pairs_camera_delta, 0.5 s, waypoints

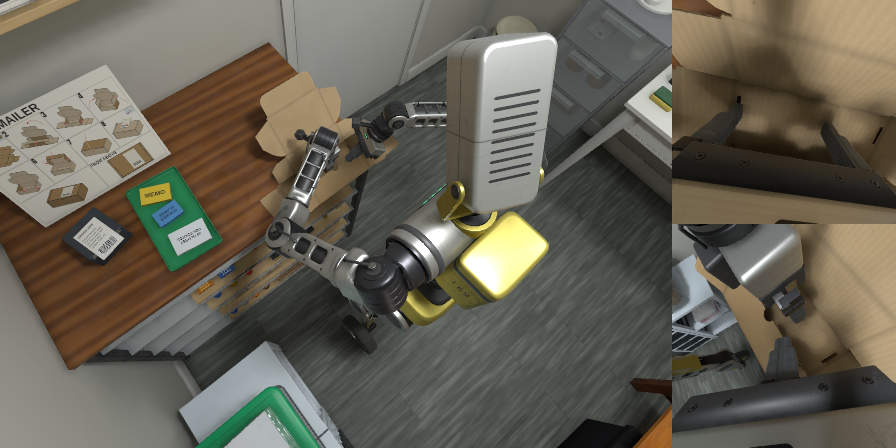R 44 -213 1159, -59 44 67, -32 -90 31, 0. L -59 -178 1178, -14 23 96, 77 -59 26, 110. Base. Camera 1921, 5 -35 -94

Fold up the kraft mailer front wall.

R: position x=+24 y=+16 z=-26 rotation rx=-0.4 ry=+1.1 rz=-0.1 | L: position x=+0 y=+6 z=+8 rotation rx=-1.4 ry=-0.6 rz=+0.4 grip=+1 | base forward=+0 left=+0 turn_left=+0.0
